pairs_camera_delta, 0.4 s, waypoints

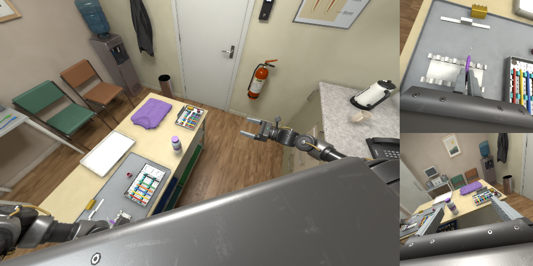R 252 -38 731, -87 -31 40, 50 -63 60, 110. L -428 471 681, -54 26 81, 41 -75 51, 7. Base. Camera 881, 0 -56 -83

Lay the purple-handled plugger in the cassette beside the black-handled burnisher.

R: position x=+0 y=+0 z=+0 | L: position x=+58 y=-121 z=+62 rotation rx=+0.5 ry=-0.3 rz=-0.4 grip=-7 | base forward=+0 left=+0 turn_left=+0.0
